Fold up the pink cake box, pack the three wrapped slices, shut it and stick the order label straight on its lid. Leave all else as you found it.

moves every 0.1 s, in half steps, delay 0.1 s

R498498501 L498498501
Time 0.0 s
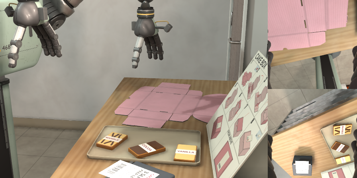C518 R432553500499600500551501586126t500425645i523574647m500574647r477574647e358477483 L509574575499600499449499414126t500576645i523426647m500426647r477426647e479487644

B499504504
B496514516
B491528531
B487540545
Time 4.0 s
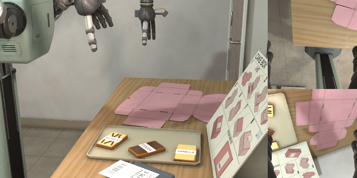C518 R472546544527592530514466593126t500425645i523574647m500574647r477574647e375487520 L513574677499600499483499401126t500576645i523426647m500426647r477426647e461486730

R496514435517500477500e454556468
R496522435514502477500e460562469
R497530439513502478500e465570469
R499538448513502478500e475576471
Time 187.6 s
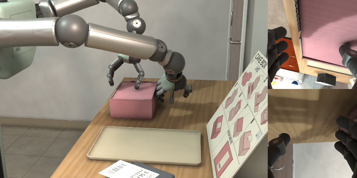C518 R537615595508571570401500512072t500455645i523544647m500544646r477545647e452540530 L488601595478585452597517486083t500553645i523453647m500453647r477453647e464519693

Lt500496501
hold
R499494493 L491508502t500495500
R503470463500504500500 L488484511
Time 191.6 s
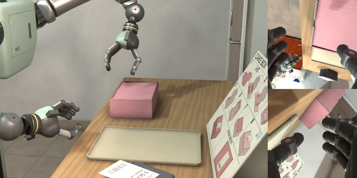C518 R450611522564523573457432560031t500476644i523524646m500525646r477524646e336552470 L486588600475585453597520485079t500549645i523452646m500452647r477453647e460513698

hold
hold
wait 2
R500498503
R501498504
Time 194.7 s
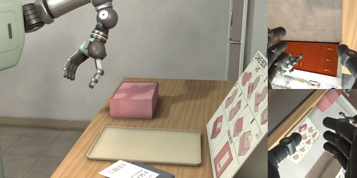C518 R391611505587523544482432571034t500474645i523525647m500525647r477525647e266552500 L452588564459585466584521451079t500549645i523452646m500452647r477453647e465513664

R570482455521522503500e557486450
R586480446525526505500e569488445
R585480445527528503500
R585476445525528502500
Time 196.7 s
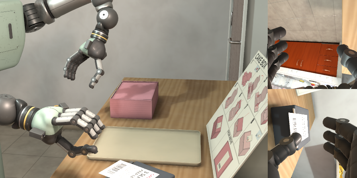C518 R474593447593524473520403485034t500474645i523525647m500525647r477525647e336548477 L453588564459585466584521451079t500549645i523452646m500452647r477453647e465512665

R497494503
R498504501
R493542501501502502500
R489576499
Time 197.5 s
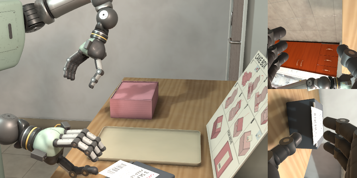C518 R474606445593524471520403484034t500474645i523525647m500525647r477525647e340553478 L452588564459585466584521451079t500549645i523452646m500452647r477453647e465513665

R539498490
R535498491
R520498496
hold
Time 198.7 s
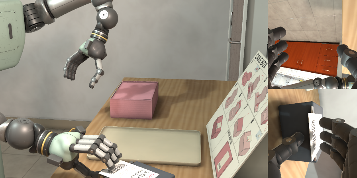C518 R483607442593524471520403484023t500478645i523519647m500519647r477518647e350556480 L452588564459585466584521451079t500549645i523452646m500452647r477453647e465513665

Rt500506500i500494500m500495500r500494500
Rt500506500i500494500m500495500r500494500
Rt500505500i500494500m500495500r500494500
Rt500506500i500494500m500495500r500494500
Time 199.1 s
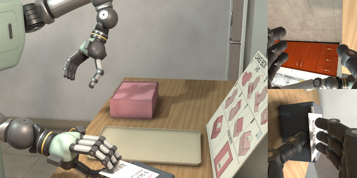C518 R483607442593524471520403484011t500484645i523512647m500513647r477511647e350556480 L452588564459585466584521451079t500549645i523452646m500452647r477453647e465513665

Rt500506500i500494500m500495500r500497500
R498498501t500506500m500494500r500499499
Rt500506500
Rt500504498i500498499m500498499r500495498
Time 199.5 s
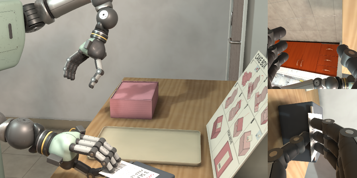C518 R483607442593524471520403484000t500490645i523506647m500507647r477509648e350556480 L452588564459585466584521450079t500549645i523452646m500452647r477453647e465513665

Rt500509495i500495497m500495497r500491497
Rt500514492i500492496m500492496r500488496
Rt500515492i500492496m500492496
R497498503
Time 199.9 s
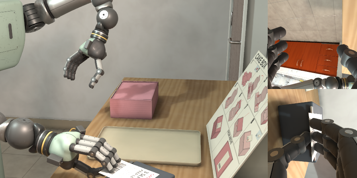C518 R483607442593524471520403484000t500491645i523505646m500506647r477508647e350556481 L452588564459585466584521451079t500549645i523452646m500452647r477453647e465513665

R494492505
R489484509
R485476510
R484468509
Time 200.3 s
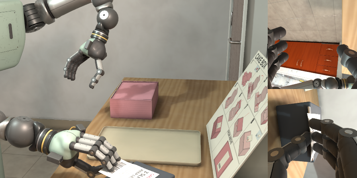C518 R483606442593524471520403484000t500493644i523503646m500506646r477506647e349555480 L453588564459585466584521451079t500549645i523452646m500452647r477453647e465513665

R489456502497498497500t500511494i500496499m500492496r500494497e489478496
R490448495496500495500i500499500m500490496r500496498
R493442492496500495500t500509495i500499499r500497498
R492446494496500495500
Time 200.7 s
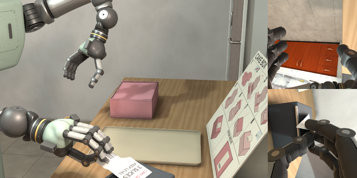C518 R480597442593522471518403486000t500495643i523499644m500508646r477499644e344551479 L452588564459585466584521450079t500549645i523452646m500452647r477453647e465512665

R494464500
R497486500t500509496i500499500m500488495r500498500
hold
hold
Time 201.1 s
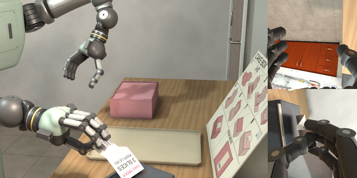C518 R479590441593520470516402487000t500495643i523498643m500508647r477497643e342549478 L452588564459585466584521450079t500549645i523452646m500452647r477453647e465513665

R504492547500496500500i500499500 L527494534505494493500t500499500i500501500m500501500r500501500
R506486593500490503500m500487495e499486498 L558488566509490486500t500497500i500502500
R507482611500488503500i500499500e502482499 L567484580512490484500t500499500
R509482611500488503500e506488500 L568486581514488483500t500498500r500501500
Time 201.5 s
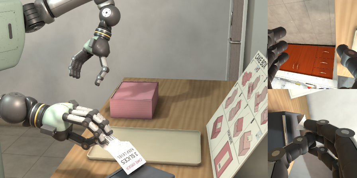C518 R480589450594520474518402487000t500495643i523497643m500508647r477496643e341547478 L459587570465588468587518454078t500549645i523453646m500453647r477453647e464510669

R510488606500490503500e510492502 L567488577514488483500t500491500i500505500m500504500r500505500
R510488606503490503500i500499500m500486494r500499500e514490504 L568488576512488484500t500498500i500502500m500502500r500503500
R508486607503488503500e517492504 L568488576512488484500t500498500i500503500
R510484608500488503500e520492504 L567486577514488483500t500501500i500501500m500501500
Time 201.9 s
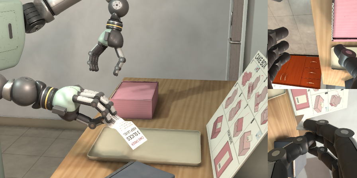C518 R483586473596523481521403488000t500495643i523496643m500508647r477496643e341544478 L474585587478594474592511464071t500544645i523456646m500455647r477456647e461505677

R510484608500488503500e527494506 L567486577514488483500t500501500m500502500
R508486604501488502500e531488508 L566488575514488483500t500501500m500501500r500501500
R508490604501488502500 L567490574514488483500t500499500m500502500
R508488607500490503500 L567488574514488483500i500502500
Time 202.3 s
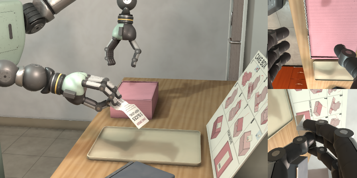C518 R485583497596524490523403489000t500495643i523496643m500508647r477495643e346542479 L489583604492598482596502473071t500545645i523457646m500456647r477456647e457501683

R508484607501490504500 L567486574514488483500t500498500i500501500m500501500e491484505
R508486604501488504500 L564488574514490483500t500493500i500504500m500503500r500504500e493484504
R507486603501488502500t500509496m500485493 L564488574514490483500t500499500i500501500m500500499r500500499e494490502
R508488604501490502500 L559490568512488484500t500494500i500504500m500504500r500503500e496496501
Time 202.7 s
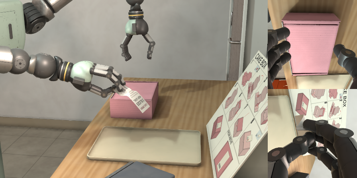C518 R488580520596527498527404491000t500495643i523496643m500508647r477495643e354540482 L505580621506599491598493481068t500543645i523458646m500457647r477457647e455498686

R508488607500490503500 L537492542t500502500i500500501m500501500r500501500
R508490607500488503500e556492528 L513496515503498495500t500502500i500499500r500501500
R507498603503488503500e556492531 L498498501i500499500
R507500605503488503500e561494537
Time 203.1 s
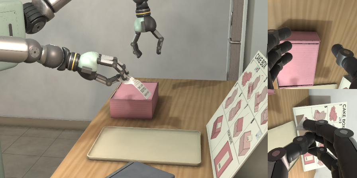C518 R490579543596529506529405492000t500495643i523496643m500508647r477495643e366538487 L514579631514599498598486485064t500541645i523460647m500460647r477459647e454498687

R507504605500490503500e562500541
R508504604500490503500e562506544
R507506605501488502500e558506545
R507508603501488502500e555506548
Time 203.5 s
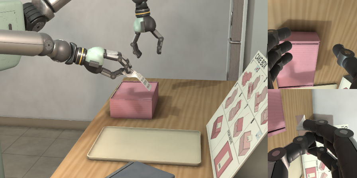C518 R493579567594531514532405494000t500495643i523496643m500508647r477495643e379538495 L514579630514599498598486485065t500542645i523459647m500460647r477459646e454498687

R507510605503488503500e557510554
R507508597503490503500e552510553
R503504558m500484492
R499500520500498500500
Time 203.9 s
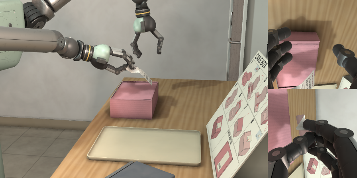C518 R495582589592532522534406495000t500495643i523496643m500508647r477495643e391539506 L514579630514599498598486485065t500542645i523459647m500460647r477459646e454498687

hold
hold
hold
L498498501
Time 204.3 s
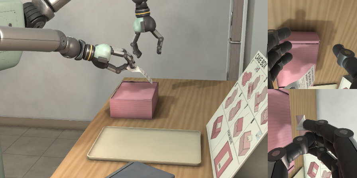C518 R495582592592532523534406496000t500495644i523496643m500508647r477495643e392540508 L514579630514599498598486485065t500542645i523459647m500460647r477459646e454498687

R497498500
R495498497
hold
Rt500508497i500499500m500483492
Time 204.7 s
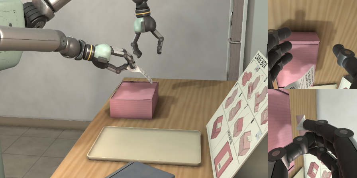C518 R495582592592532523534406496000t500495644i523496643m500508647r477495643e392540508 L514579631514599498598486485065t500542645i523459647m500460647r477459646e454498687

hold
hold
R493530501501500507500
R489560502502500514500e505524506
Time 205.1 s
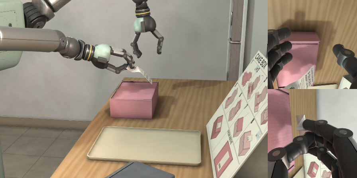C518 R495582591592532523534406496000t500495644i523495643m500507647r477495643e392540507 L514579630514599498598486485065t500542645i523459647m500460647r477459646e454498687

R484558500501500510500e505520503
R480536501500500506500
R479526500499500508500
R483522499501500513500
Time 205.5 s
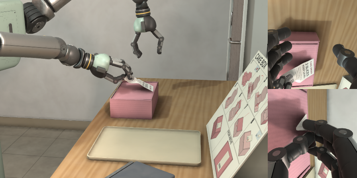C518 R492593592589539523541409495000t500495644i523495643m500507647r477495643e392544508 L514579630514599498598486485065t500542645i523459647m500460647r477459646e454497687

R490512501502500509500
R496502501
hold
hold
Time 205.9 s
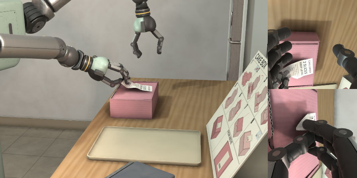C518 R490597592587544524546412494000t500495644i523495643m500507647r477495643e392545508 L514579630514599498598486485065t500542645i523459647m500460647r477459646e454498687

R492492499500512497500
R487488501499520496500t500509496m500482491r500499499
R489496502499516498500
R494504500500508503500
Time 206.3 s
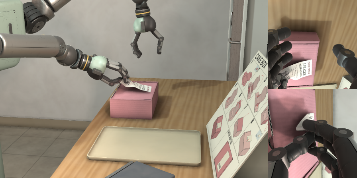C518 R489596592589543517545411491000t500495644i523495643m500507647r477495643e393546510 L514579630514599498598486485065t500542645i523459647m500460647r477459646e454498687

hold
R499502498501500502500
hold
hold
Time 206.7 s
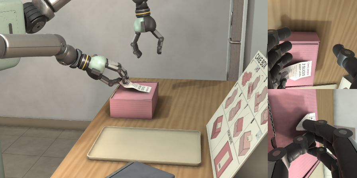C518 R489597592589544514546412490000t500495644i523495643m500507647r477494642e394547511 L514579630514599498598486485065t500542645i523459647m500460647r477459646e454498687

L504512456
L512526413
L516532393
L516530393
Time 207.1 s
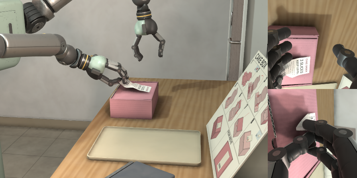C518 R489597593589544515546412490000t500495644i523495643m500507647r477494642e394547511 L515582622514599498598486485065t500542645i523459647m500460647r477459646e457498679

L514528400
L514530403
R496496501 L511536409
L507542420
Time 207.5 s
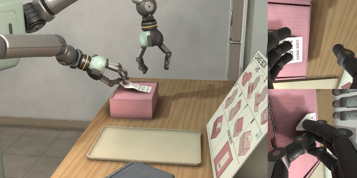C518 R489597592588544515546412490000t500495644i523495643m500507647r477494642e394547511 L520590599513599498598486485065t500542645i523459647m500460647r477459646e461503656

L500546452
L494548484
L494540502e514532501
Re501494502 L495526504
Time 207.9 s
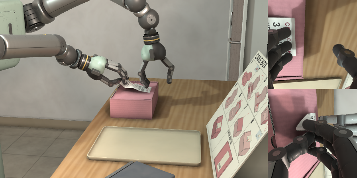C518 R489597592588544515546412489000t500495644i523495643m500507647r477494642e394547511 L521600588514599499598486485065t500542645i523459647m500460647r477459646e462511645

L497514503
hold
Lr500499501
Lm500499501
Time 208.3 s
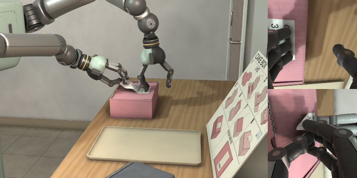C518 R489597592589544514546412490000t500494645i523495643m500507647r477494642e395546511 L520602588513599498598487485065t500542645i523460646m500460646r477460646e463513646

Rt500507497m500486493 Li500499501
R496496501t500502499m500495498 Lr500498501
Rt500499500m500501500 Lm500498501
Ri500501500r500501500 Lm500498500
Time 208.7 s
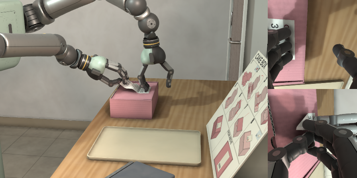C518 R489597592589544514546412490000t500494645i523495643m500507647r477494642e395546511 L520602588513599498598487485065t500542645i523460647m500460647r477460647e463513646

Rt500499500i500502500m500501500r500502500 Li500499500
Rm500501499 Li500498500
Rt500497499i500504500m500503499r500504500
Rt500495499i500509501m500504500r500509502 Lr500498500
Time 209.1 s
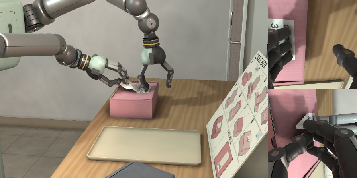C518 R489596592589544515546412490000t500492645i523497643m500509647r477496642e394546511 L520602588513599498598487485065t500542645i523459646m500459646r477460647e463513646

Rt500494499i500511502m500503500r500511503
Ri500510503m500500501r500510504 Lr500497501
Rt500496500i500507502m500501500r500508502 Lm500498501
R498496501t500495500i500506502m500502500r500507502
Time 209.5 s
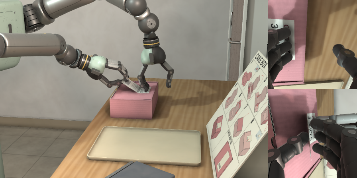C518 R489596592589544515546412490008t500486644i523508645m500511647r477507646e394546511 L520602588513599498598487485065t500542645i523459646m500459646r477459646e463513646

Rt500495500i500505501r500505501
Rt500494500i500506501m500504500r500506501
Rt500495500r500504500
Ri500503500r500503500
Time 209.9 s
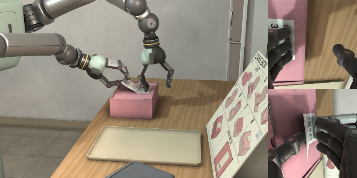C518 R489596592589544515546412490016t500480645i523514647m500514647r477514647e395546511 L520602588513599498598487485066t500542645i523459646m500459647r477459647e463513646

Rt500496500i500504500m500503500r500504500
R497496500m500503500 Li500498501m500497501
R493496501t500496500i500504500m500504500r500504500
R479496503t500497500
